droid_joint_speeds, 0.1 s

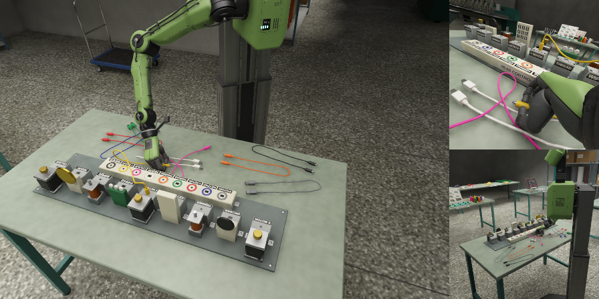R joints -47 56 82 10 87, 248 -473 -2, 18 32 -93, 91 -40 4, 3, tips 20 32 106, 21 55 110, 7 44 67, -10 41 60. Torso joints 807. Base. Camera 1089 -476 796, -72 22 -66, 30 95 -1

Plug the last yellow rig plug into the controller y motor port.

[-0.30, 0.45, 0.18, 0.10, 0.51, 1.00, 0.011, 0.054, -0.029, 0.013, -0.048, -0.037, 0.000, 0.000, -0.012, 0.000, 0.000, 0.000, 0.001, 0.000, 0.000, 0.00]
